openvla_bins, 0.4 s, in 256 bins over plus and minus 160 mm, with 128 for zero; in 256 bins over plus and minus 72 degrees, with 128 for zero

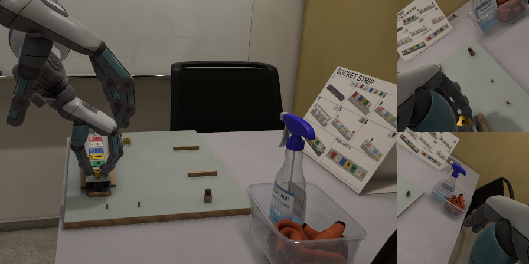R -181 -26 621, -5 95 31, 97 -3 24, 119, tips 21 -14 152, 30 130 154, 6 130 155. L -236 84 1026, -5 95 31, -97 3 -26, 13, tips 23 -40 153, 34 -74 154, 8 -73 153. Base. Camera 487, 5 -95 -31

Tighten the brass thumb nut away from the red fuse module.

128 128 128 128 128 128 255 128 128 128 128 128 128 128 128 128 128 128 128 125 186 147 0 128 128 128 128 128 128 128 128 128 128 128 128
